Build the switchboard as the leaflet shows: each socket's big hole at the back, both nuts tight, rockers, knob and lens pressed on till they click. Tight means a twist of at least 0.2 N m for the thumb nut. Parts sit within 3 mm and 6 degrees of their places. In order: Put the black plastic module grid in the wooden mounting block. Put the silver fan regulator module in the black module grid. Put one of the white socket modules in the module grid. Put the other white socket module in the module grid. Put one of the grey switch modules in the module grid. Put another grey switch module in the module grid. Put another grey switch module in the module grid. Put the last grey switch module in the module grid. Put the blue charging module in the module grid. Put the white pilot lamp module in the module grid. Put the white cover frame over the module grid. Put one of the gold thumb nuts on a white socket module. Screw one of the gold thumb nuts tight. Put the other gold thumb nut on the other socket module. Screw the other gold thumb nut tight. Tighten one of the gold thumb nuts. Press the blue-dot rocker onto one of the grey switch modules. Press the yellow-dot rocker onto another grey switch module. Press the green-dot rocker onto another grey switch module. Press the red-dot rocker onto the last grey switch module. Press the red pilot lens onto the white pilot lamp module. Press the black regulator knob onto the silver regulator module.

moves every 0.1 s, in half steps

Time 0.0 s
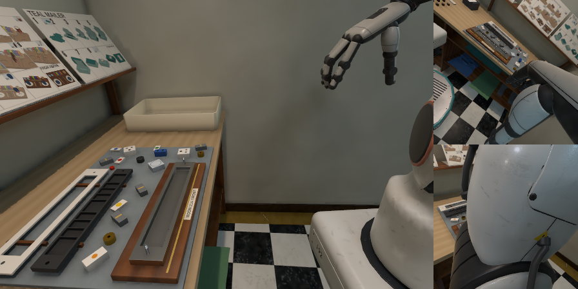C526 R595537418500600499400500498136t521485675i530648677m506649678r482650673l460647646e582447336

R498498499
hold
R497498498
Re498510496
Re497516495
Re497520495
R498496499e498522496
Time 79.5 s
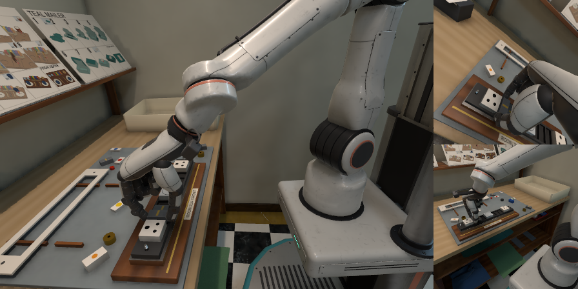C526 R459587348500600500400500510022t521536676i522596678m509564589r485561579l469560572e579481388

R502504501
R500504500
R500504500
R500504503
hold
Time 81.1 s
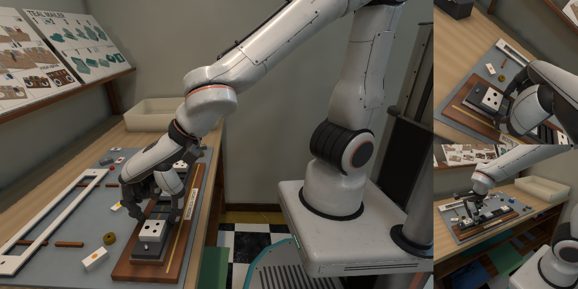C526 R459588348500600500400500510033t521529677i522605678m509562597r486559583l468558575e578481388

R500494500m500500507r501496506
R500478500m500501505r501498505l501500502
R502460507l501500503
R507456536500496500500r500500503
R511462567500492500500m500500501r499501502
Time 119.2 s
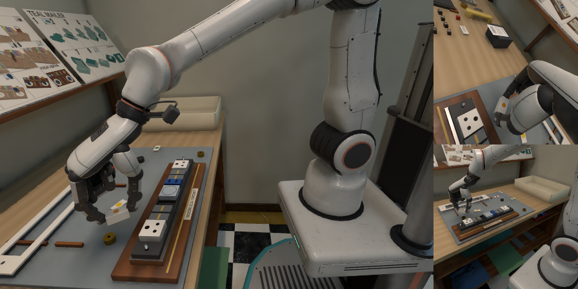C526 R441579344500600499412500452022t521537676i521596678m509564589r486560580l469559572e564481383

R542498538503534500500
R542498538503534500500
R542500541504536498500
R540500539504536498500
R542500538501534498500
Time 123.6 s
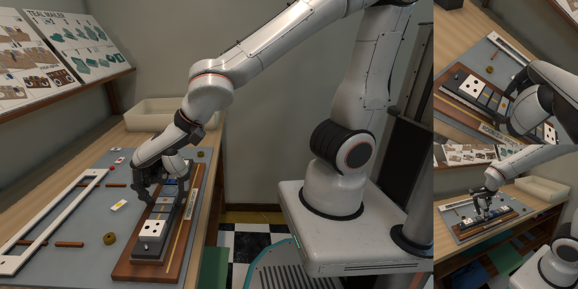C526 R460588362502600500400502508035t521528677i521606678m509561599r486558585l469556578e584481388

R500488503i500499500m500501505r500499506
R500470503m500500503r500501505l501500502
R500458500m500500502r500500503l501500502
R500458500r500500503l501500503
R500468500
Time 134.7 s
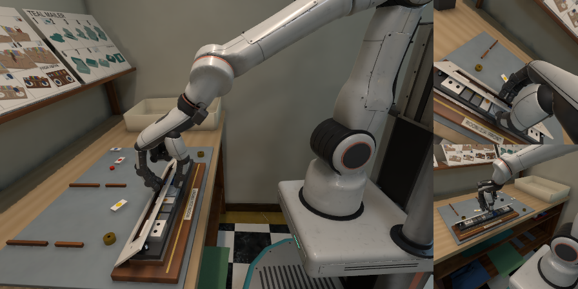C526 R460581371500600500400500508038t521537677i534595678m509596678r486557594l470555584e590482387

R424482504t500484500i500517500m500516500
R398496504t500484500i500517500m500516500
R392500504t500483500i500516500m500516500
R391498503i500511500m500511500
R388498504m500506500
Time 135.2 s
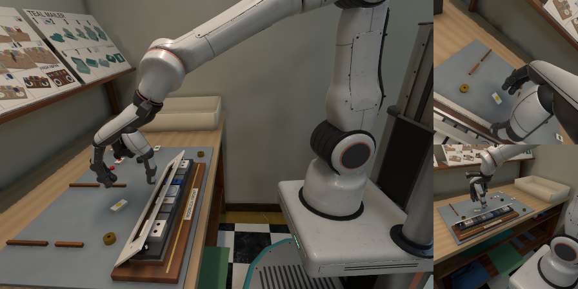C526 R434579372502600500400502508089t521511677i534622678m509622678r486557594l470555584e564481384

R389498505499500504500
R391498506
R389498505
R391500503
R392498504
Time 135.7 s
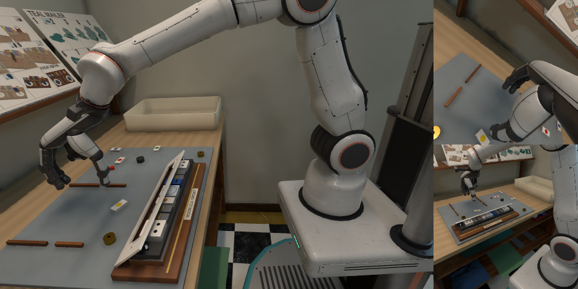C526 R404579372502600500400502508092t521509677i534623678m509623678r486557594l470555584e536488383

R398498504
R418498504
R442498503
R468496502
R489496501
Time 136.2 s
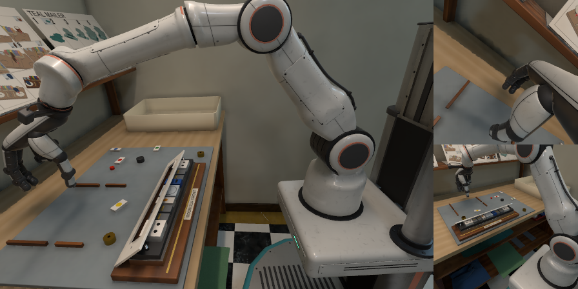C526 R384579373502600500400502508093t521509677i534623678m509623678r486557594l470555584e519498382

hold
hold
hold
hold
hold
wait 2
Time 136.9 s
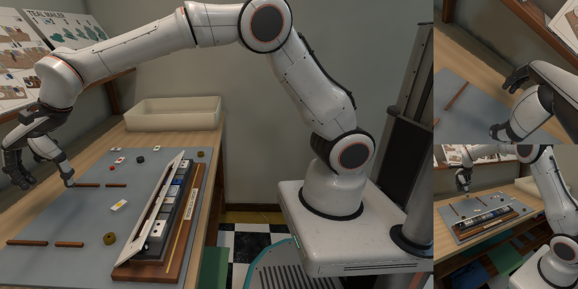C526 R384579373500600500400500508093t521509677i534623678m509623678r486557594l470555584e519498382

R520496500501500496500
R540496501500500490500
R563496501498500486500
R581498500498500480500
R594498500497500478500
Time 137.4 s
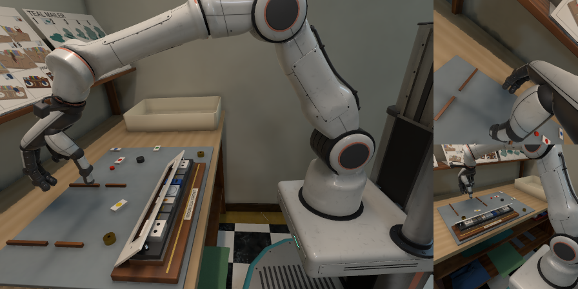C526 R399579373512599499401512508093t521509677i534623678m509623678r486557594l470555584e525494383

R597500500497500475500
R598500501497500472500
R598498501498500470500
R600498499499500472500
R600500499498498473500
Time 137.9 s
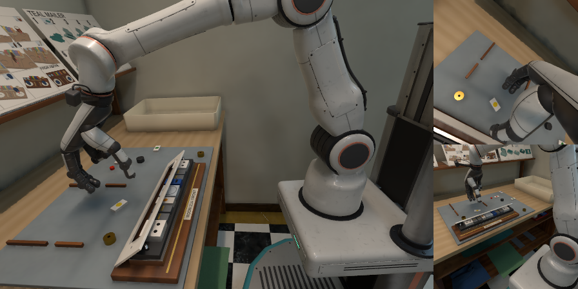C526 R427579373534594497406534508093t521509677i534623678m509623678r486557594l470555584e537488383

R600500499498498473500
R597502500497500472500
R588508501498500473500
R578516501499500476500
R548526500
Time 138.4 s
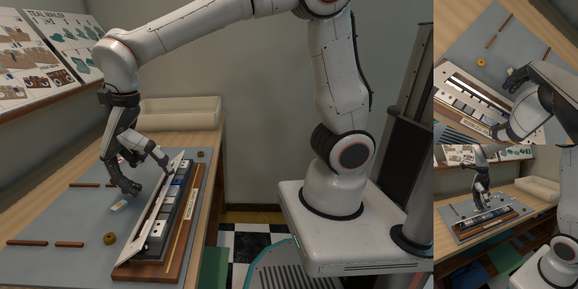C526 R451581373552585495415552507093t521509677i534623678m509623678r486557594l470555584e546484384

R517532501
R504522501
R503506500500500497500
hold
hold
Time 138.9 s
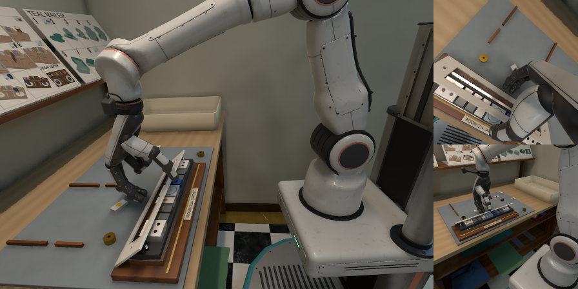C526 R452585373554584495416554507093t521509677i534623678m509623678r486557594l470555584e545485384

R502510501
R502520501
R502524501
R502520501
R503514500
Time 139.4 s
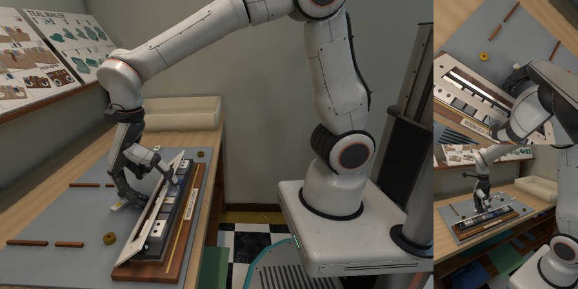C526 R452590373554584495416554507093t521509677i534623678m509623678r486557594l470555584e544485384

R502508501
R502502501
hold
hold
R499500502501498496500t500504500i500497500m500497500
R494500501499498492500t500506500i500495500m500495500
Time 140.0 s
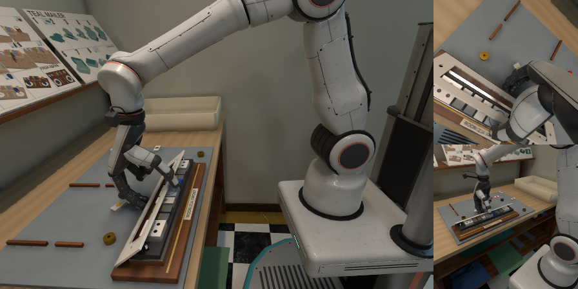C526 R452591373555584496417555507091t521510677i534622678m509623678r486557594l470555584e543486384

R492500501500500490500i500495500m500495500
R493500502499500492500t500504500i500495500m500495500
R497500500499500494500t500499500i500495500m500495500
Ri500495500m500495500
Rt500499500i499500500m500499500
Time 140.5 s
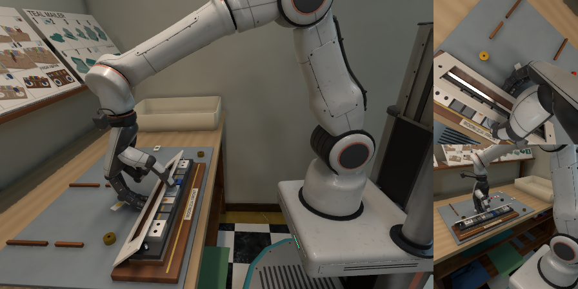C526 R451591373560580496420560507081t521513677i534615678m509615678r486557594l470555584e537488384

Rt500508500i499497500m500497499r500500498l501501499
Rt501516499i499494499m500494498r500500496l501501497
Rt501520498i500491499m500491498r500500496l501501496
Ri500491499r500500496l501501496
R502494501t501519498i500489499m500489498r500500496l501501496
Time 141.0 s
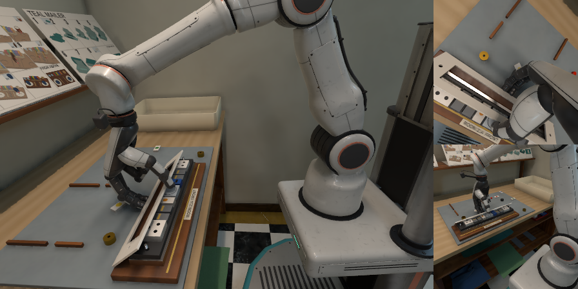C526 R451591373560580496420560507077t521517677i534614678m509615677r486557589l470557580e537488384

R502488501i499489499r500501496
R502482501r500501496l500501497
R504480501499500502500
R507482501501500506500r500501496l500501497
R507484501500500510500
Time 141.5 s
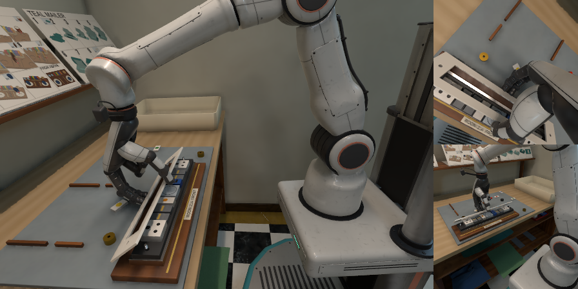C526 R451588373558581496419558507077t521516677i534614678m509614677r486558584l470558575e540487384

R510486500502500514500r499501497l500501497
R513488500502500517500
R520490498501500524500r499502498
R522492497502500530500
R524492499504500534500
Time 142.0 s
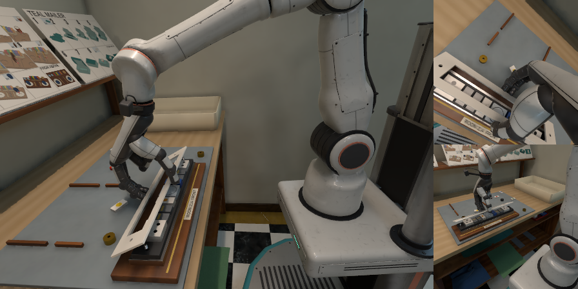C526 R453586372544590497411544507077t521516677i534614678m509614677r486560580l469559572e556482384

R526492500503500535500
R527492498503500538500
R527494498503500538500
R527494498503502535500
R524496499502502532500
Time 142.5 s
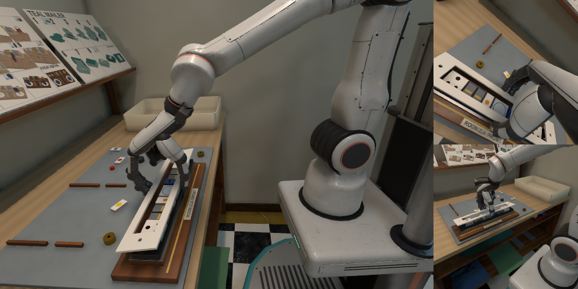C526 R458585372511599500401511508077t521516677i534614678m509614677r485560580l469559572e583481386

R518498499503500525500
R513498500500500516500
R506498499499500507500
R503500500
hold
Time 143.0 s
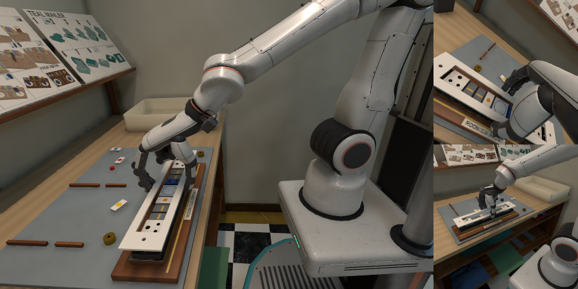C526 R461584372493600501401493509077t521516677i534614678m509614677r485560580l469559572e593483388

hold
R499502502
R499508502
R499510502
R500506500
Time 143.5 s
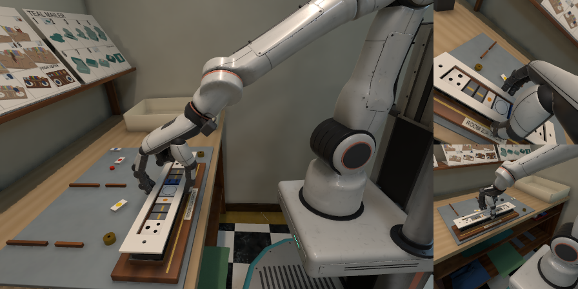C526 R460586372494600501401494509077t521516677i534614678m509614677r485560580l469559572e591483388

R500506500
R502506501
R502508501
R500508500
R500512500
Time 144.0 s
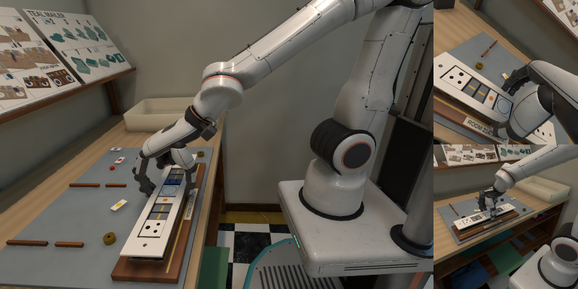C526 R460589371494600501401494509077t521516677i534614678m509614677r485560580l469559572e590482387

R502512501
R502508501
R502504501
hold
hold
Rt501515499i500492500m499492499r500501499
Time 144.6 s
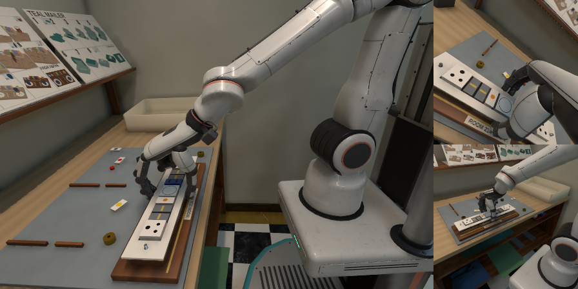C526 R461590372494600501401493509077t521516677i534614678m509614678r486561579l469559572e589482387

Rt500505500i500497500m500497500
Rt500499500i500501500m500501500r500499500
Rt500499500i500501500m500501500r500499500
Rt500499500i500502500m500502500
R499500502t500498500i500502500m500502500
Rt500495500i500506500m500506500r500500502l500499502
Rt500493500i500508500m500508500r500499502
Rt500496500r500498508l501497507
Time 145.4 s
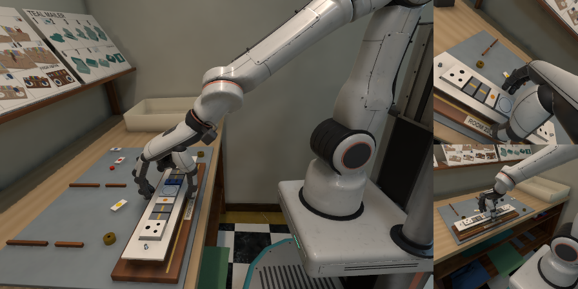C526 R460590372494600501401494509091t521509677i534622678m509622678r486559581l469558574e589482387

Rr500499506l501498505
Rr500499504
Rr500500503l500500502
R500498500l500500502
R500488500r500500503l501500502
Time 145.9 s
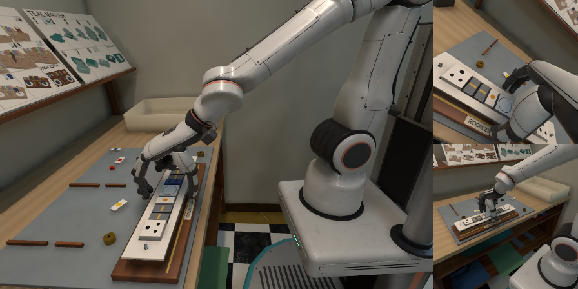C526 R460590372494600501401494509095t521508677i534624678m509625678r486558589l469556580e589482387

R502474501r500500503l501500502
R502458501r500500503l501500502
R502452501r500500503l500500503
R500458500
R500470500l500499501
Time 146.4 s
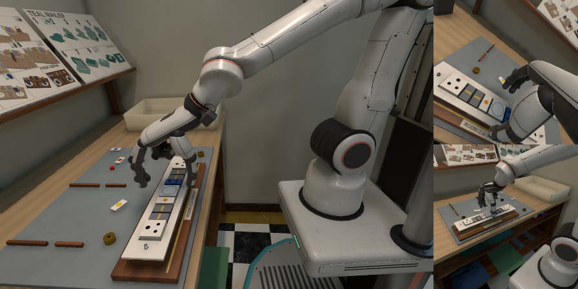C526 R461580372493600501401493509095t521508677i534624678m509625678r486557594l469556584e594483388

R500486500
hold
hold
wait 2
R499500502
hold
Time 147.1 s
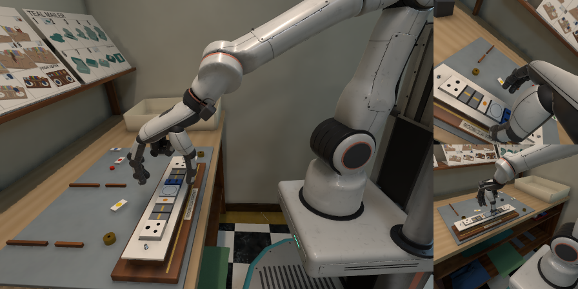C526 R461579372494600501401494509095t521508677i534624678m509625678r486557594l469555584e594483388

R499500502
hold
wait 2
Rt500498501i498504501m499493498
Rt500491501i495512501m498469487
Rt500483500i492514501m498444457
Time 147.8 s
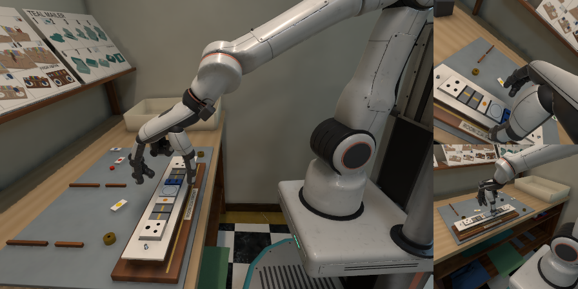C526 R460579372494600501401494509095t521501678i530635679m508599668r486557594l469555584e594483388

Rt500481498i491517497m500452445
Rt500487498i493511497m501476449
Ri497506498m501494473
Ri499505498m501499488
hold
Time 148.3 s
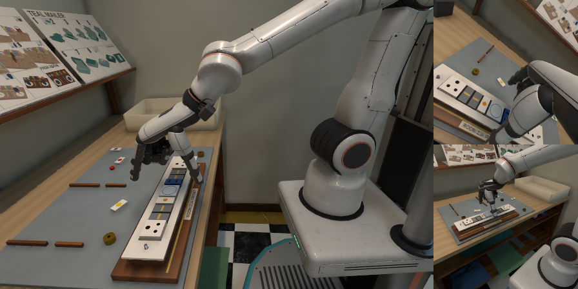C526 R460579372494600501401494509099t521484675i522648676m509562606r486557594l469555584e594483388

R498500499500498500500t500502501i499498501
R486500489500492500500t500508502i499493502
R470498477501486498500t500512502i499487502
R450498460501476496500t500513501i500485501
R437500448500468497500i500489500
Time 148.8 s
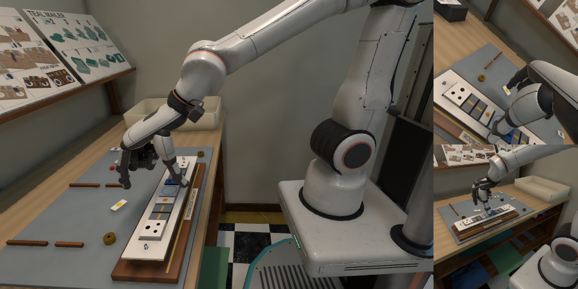C526 R452579365496600501400496494078t521497677i521631678m509562605r486557594l469555584e586482387

R426500442498464496500i500490500
R424500441498464496500i500490500
R421502438497464498500t500502498i500490500
R427508440498466499500t500508499i500490499
R446526455497474500500t500510500i500489500
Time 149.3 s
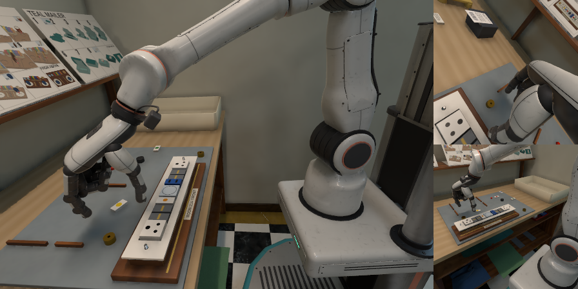C526 R432581349501600502407501462060t521507677i521615678m509562605r486557594l469555584e559481383

R467546471496482502500t500511500i500488500
R486550489496492502500t500511500i500488500
R497542498t500510500i500488500
R502522501t500511500i500489500
R503508502t500511500i500495500
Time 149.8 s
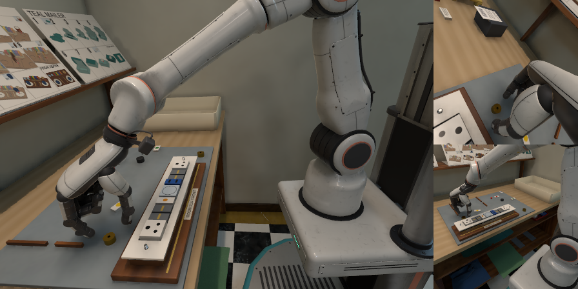C526 R429591346501600500410501457034t521524677i521597678m509562605r486557594l469555584e549484381

Rt500511500i500497500
Rt500512500
Rt500502499i500495499r500500499
Rt501506499i501490498m500500498r500500497l501501498
R502496501t500503500i499500500m500500501r499500500l501500500
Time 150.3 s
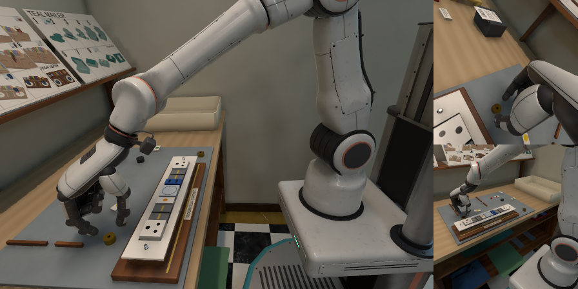C526 R429591346500600500410500457018t522536676i522589677m509562604r486557592l470556583e549484381

R503496500t500506499i500497499m500500499r500500499l501500500
Rt499500501i499505501m500500502r500500501l500500502
Rt500500501m500500501r500500501l500500501
hold
hold
R503510502
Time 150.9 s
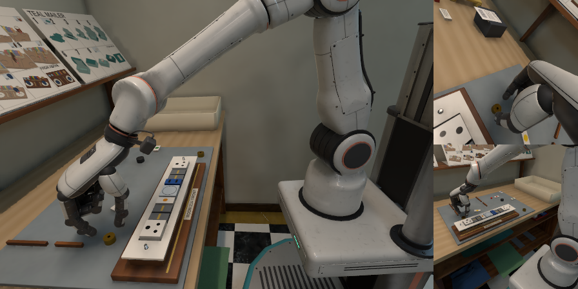C526 R430591346500600500410500457019t521538677i521594678m509562606r486557594l470555585e549484381

R504524501
R504530501
R502524501
R502516501
R502512501
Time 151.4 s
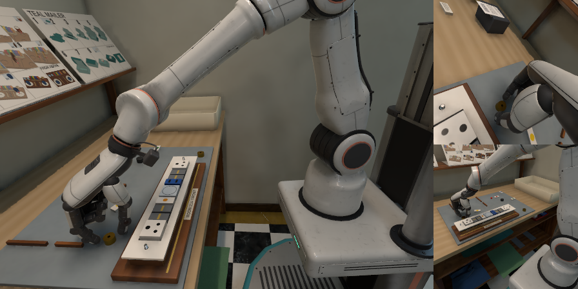C526 R430598346501600500410500457019t521538677i521594678m509562606r486557594l470555585e547484381

hold
R502500501
hold
hold
Rt500507500i500494500
hold
